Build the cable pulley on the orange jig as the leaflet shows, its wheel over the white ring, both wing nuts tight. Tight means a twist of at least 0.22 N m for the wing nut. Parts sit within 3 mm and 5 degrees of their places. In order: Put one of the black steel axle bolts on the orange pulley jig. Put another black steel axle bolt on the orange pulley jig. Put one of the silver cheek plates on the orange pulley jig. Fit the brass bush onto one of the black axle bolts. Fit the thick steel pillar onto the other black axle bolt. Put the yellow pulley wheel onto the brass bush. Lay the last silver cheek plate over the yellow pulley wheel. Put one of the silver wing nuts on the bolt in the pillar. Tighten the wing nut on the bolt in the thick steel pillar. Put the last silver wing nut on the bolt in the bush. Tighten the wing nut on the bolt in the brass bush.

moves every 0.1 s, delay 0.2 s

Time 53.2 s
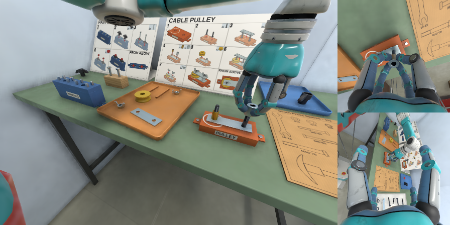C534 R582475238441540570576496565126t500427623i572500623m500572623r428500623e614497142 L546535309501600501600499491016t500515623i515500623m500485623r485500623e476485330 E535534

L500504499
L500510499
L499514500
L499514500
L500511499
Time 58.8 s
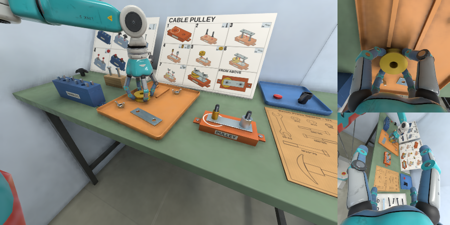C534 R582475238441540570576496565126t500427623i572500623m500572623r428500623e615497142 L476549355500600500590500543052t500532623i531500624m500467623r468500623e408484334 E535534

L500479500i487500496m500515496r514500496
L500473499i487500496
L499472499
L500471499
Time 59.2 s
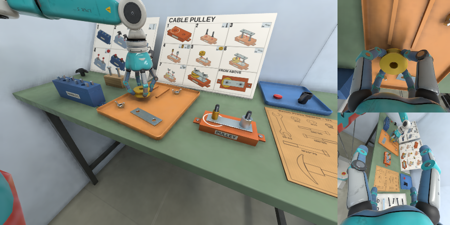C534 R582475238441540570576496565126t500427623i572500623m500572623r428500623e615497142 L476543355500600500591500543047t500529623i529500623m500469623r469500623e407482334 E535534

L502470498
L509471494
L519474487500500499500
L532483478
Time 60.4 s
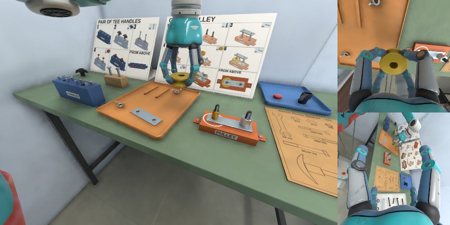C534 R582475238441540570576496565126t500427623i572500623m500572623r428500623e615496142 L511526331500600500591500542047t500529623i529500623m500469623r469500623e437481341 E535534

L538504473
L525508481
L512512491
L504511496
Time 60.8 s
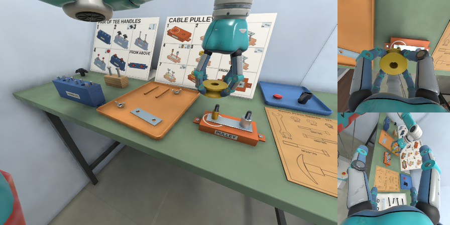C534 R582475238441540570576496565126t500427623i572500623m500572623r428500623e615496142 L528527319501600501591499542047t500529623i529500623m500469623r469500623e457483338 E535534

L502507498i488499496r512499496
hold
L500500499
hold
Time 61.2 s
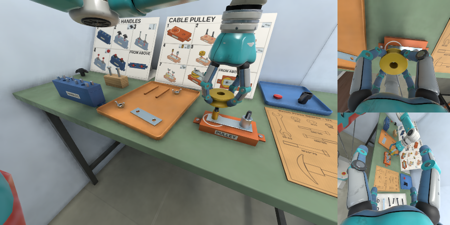C534 R582475238441540570576496565126t500427623i572500623m500572623r428500623e615496142 L530532317501600501590499543047t500529623i529500623m500469623r469500623e460486336 E535534

L500499499
Li488499496m500514495r512499496
Li488499496r512499496
Li488499496r512499496
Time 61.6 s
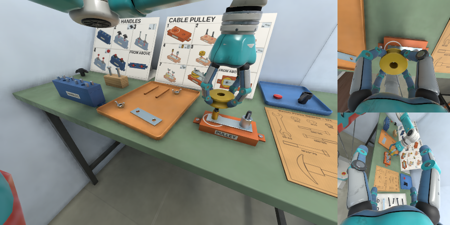C534 R582475238441540570576496565126t500427623i572500623m500572623r428500623e615496142 L530532317501600501591499542047t500529623i529500623m500469623r469500622e460486336 E535534

Li489499497r512499497
Li489499497r512499497
Li489499497r512499497
L499499500i489499497r512499497
L499502500500500501500i489499497r512499497
L499506500i489498497r512498497
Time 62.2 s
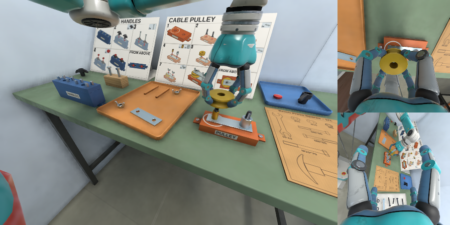C534 R582475238441540570576496565126t500427623i572500623m500572623r428500623e615497142 L530532317501600501591499543047t500529623i529500623m500469623r469500623e460486336 E535534

L499508500500500501500i489498497r512498496
L499509500i489498497r512498496
L499508499i489498497r512498496
L500507499i489498497r512498497
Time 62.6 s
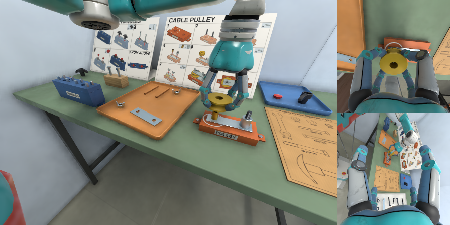C534 R582475238441540570576496565126t500427623i572500623m500572623r428500623e615497142 L530535318500600501591500543047t500529623i529500623m500469623r469500623e461487336 E535534

L500505500i489498497r512498497
L499504500i489498497r512498496
L499503499i489498497r512498496
L500502499i489498497r512498496
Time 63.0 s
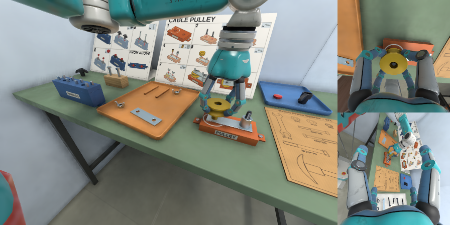C534 R582475238441540570576496565126t500427623i572500623m500572623r428500623e615497142 L530538318499600501590500543047t500529623i529500623m500469623r469500623e460489336 E535534

L500501499i489498497r512498496
Li489498497r512498496
Li489498497r512498496
Li489498497r512498497
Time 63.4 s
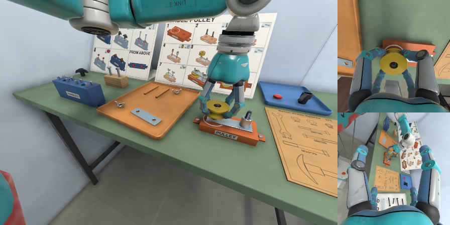C534 R582475238441540570576496565126t500427623i572500623m500572623r428500623e615496142 L530540317499600501590500543047t500529623i529500623m500469623r469500622e460490335 E535534

L500498500i489498497r512498497
Li489498497r512498497
Li489498497r512498496
Li489498497r512498496
L500499499i489498497r512498496
L500503499i489498497r512498496
L499507500i489498497r512498497
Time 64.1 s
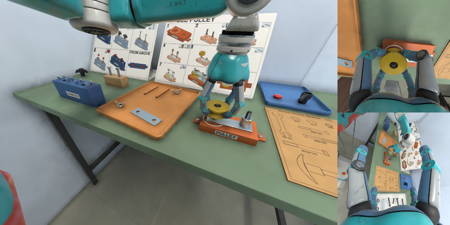C534 R582475238441540570576496565126t500427623i572500623m500572623r428500623e615497142 L530540318500600501590500543047t500529623i529500623m500469623r469500622e460490335 E535534

L499508500i489498497r512498497
L499507500i489498497r512498497
L500504499i489498497r512498496
Li489498497r512498496
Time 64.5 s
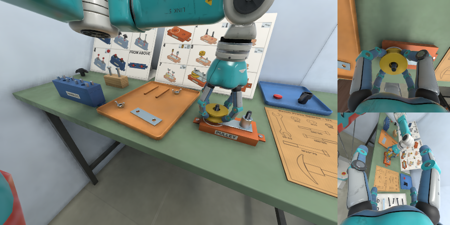C534 R582475238441540570576496565126t500427623i572500623m500572623r428500623e615497142 L530543318500600501591500543047t500529623i529500623m500469623r469500622e460491335 E535534

Li489498497r512498496
Li489498497r512498496
Lt500493498i492498498m500511497r509498498
Lt500498499i497499499m500504499r503499499
L499499500t500501500i501500500m500499500r499500500
Lt500502500i502500500m500498500r498500500
L500496499t500503500i503500500m500497500r497500500
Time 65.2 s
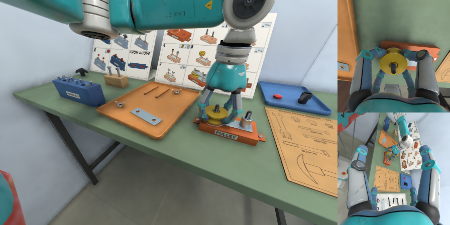C534 R582475238441540570576496565126t500427623i572500623m500572623r428500623e615497142 L530544318500600501590500543048t500530623i530500623m500468623r469500623e460492335 E535534

L500487499t500504500i504500500m500496500r496500500
L500477499t500507500i507500500m500493500r493500500
L499474500500504501500t500506500i506500500m500495500r494500500
L499475500500509501500
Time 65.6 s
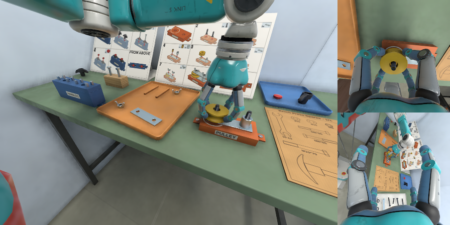C534 R582475238441540570576496565126t500427623i572500623m500572623r428500623e615497142 L530541318500600501590500543056t500534623i534500623m500465623r465500623e460491335 E535534

L496477500499514500500
L493480501499517500500
L487485502500519500500i501500500
L484488502500519500500t500496500i496500500m500504500r504500500
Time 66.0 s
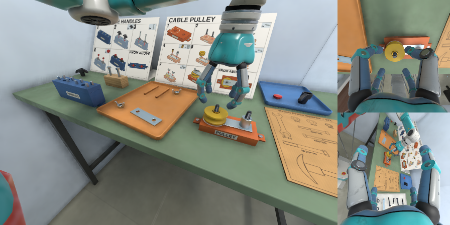C534 R582475238441540570576496565126t500427623i572500623m500572623r428500623e615497142 L529531318499600500596501528065t500539623i539500623m500461623r460500623e460485337 E535534

L481493503500519500500m500505500
L480497503500519500500t500495500i495500500m500505500r504500500
L479498503499519500500t500499500i498500500m500502500r502500500
L479498503499519500500t500495499i493500499m500507498r507500499
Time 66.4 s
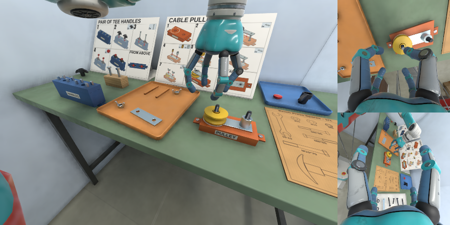C534 R582475238441540570576496565126t500427623i572500623m500572623r428500623e615497142 L522527319500600501600500499058t500536623i536500623m500464623r463500623e454481339 E535534

L479499504500519500500t500499500i498500500m500502500r501500500
L480499503500519500500t500495499i494500499m500507499r506500499
L480499503500519500500t500501501i502500501m500498501r499500501
L479499503500519500500
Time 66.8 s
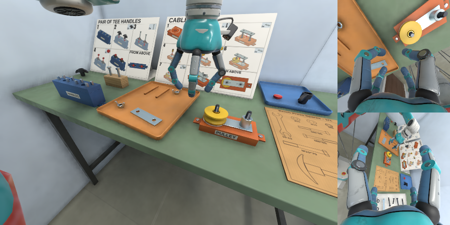C534 R582475238441540570576496565126t500427623i572500623m500572623r428500623e615497142 L513527321500600501596500471050t500532622i532500622m500468623r467500622e445480340 E535534

L479499503500519501500
L479498503499519501500
L480498503499519500500t500501500
L480499503500519500500
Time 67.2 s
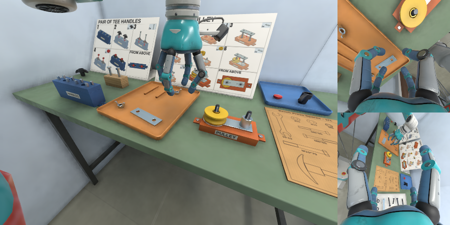C534 R582475238441540570576496565126t500427623i572500623m500572623r428500623e615497142 L504527322500600501583501445052t500533623i533500623m500467623r467500623e436479341 E535534

L480499503500518500500
L479499503500518500500
L479499504500519500500
L479499504499519500500
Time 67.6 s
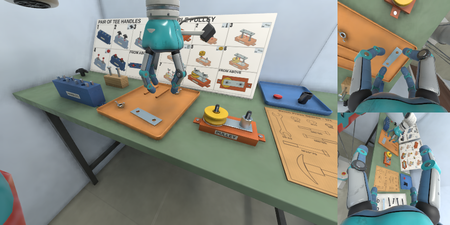C534 R582475238441540570576496565126t500427623i572500623m500572623r428500623e615497142 L496527324500600501565500424053t500534623i533500623m500467623r466500623e427477340 E535534

L480501503499519500500
L482505503500519500500
L485510502500519500500
L488514502500519500500
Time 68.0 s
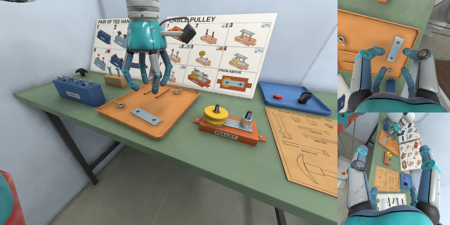C534 R582475238441540570576496565126t500427623i572500623m500572623r428500623e615497142 L487528325500600500540500409053t500534623i533500623m500467623r466500623e417475338 E535534

L493518501500517500500
L497520500500514500500
L499520499500508501500
L499519499
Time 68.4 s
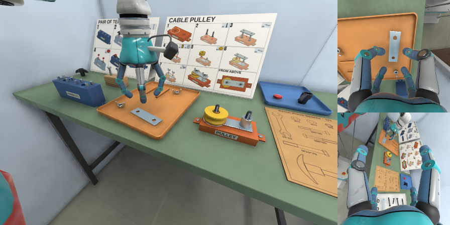C534 R582475238441540570576496565126t500427623i572500623m500572623r428500623e615497142 L483535326500600500515500401053t500534623i533500623m500467623r466500623e411476336 E535534

L500513500
L500506500
L500501500500500499500
hold
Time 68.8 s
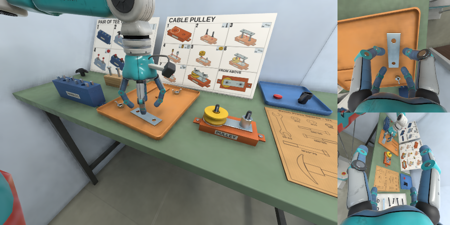C534 R582475238441540570576496565126t500427623i572500623m500572623r428500623e615497142 L483542326499600500510500401053t500534623i533500623m500467623r466500623e412481336 E535534

hold
hold
hold
L499505499
L499511499
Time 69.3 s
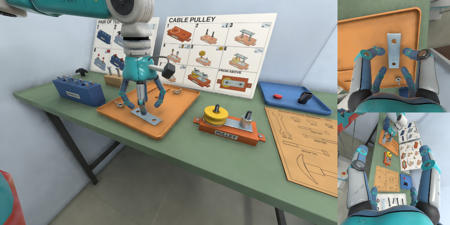C534 R582475238441540570576496565126t500427623i572500623m500572623r428500623e615496142 L483542326500600500510500401053t500534623i533500623m500467623r466500623e411481336 E535534

L499514499
L500513499
L500509499
L500506500t500495500i495500500m500504500r504500500
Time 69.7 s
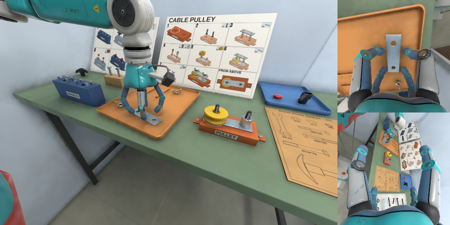C534 R582475238441540570576496565126t500427623i572500623m500572623r428500623e615496142 L483547326500600500510500401053t500534623i533500623m500467623r466500623e411483336 E535534

Lm500505500r505500500
L499501500t500495500i494500500m500505500r505500500
Lt500495500i494500500m500505500r505500500
Lt500499500i499500500m500505500r505500500
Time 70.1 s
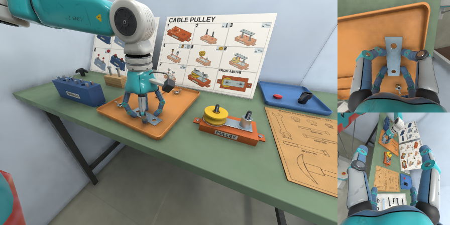C534 R582475238441540570576496565126t500427623i572500623m500572623r428500623e615497142 L483550326500600500510500401046t500530623i530500623m500470623r470500623e412485335 E535534

Lt500499500i498500500m500501500r501500500
Lt500493498i490500497m500509497r509500497
hold
Lt500493498i489500497m500510497r510500497
Lt500494498i488500496m500512496r511500496
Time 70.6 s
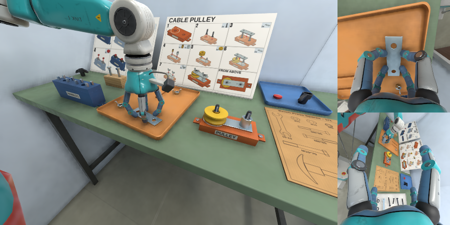C534 R582475238441540570576496565126t500427623i572500623m500572623r428500623e615497142 L483550326500600500510500401039t500526623i527500623m500473623r473500623e412485335 E535534

Lt500493497i487500495m500513495r513500495
Lt500492497i486500495m500514495r514500495
L500499499t500491496i484500494m500516494r515500494
L500497499t500490496i483500493m500517493r517500493
L500488499t500489496i482500493m500518493r518500493
L500478500t500488495i480500492m500519492r519500492
L500472500t500487495i479500491m500521491r520500491
L500470500t500486494i478500490m500522490r522500490
L500469500t500485494i477500490m500523490r523500490
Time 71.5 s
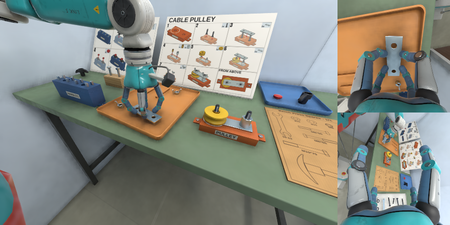C534 R582475238441540570576496565126t500427623i572500623m500572623r428500623e615497142 L483545326500600500510500401038t500525623i526500623m500473623r473500623e411483336 E535534

L502469499500498500500t500484493i476500488m500524489r524500489
L512470497500497500500i475500488m500525488r525500488
L523473495500496501500t500483492i474500487m500526487r526500487
L538483491500495500500
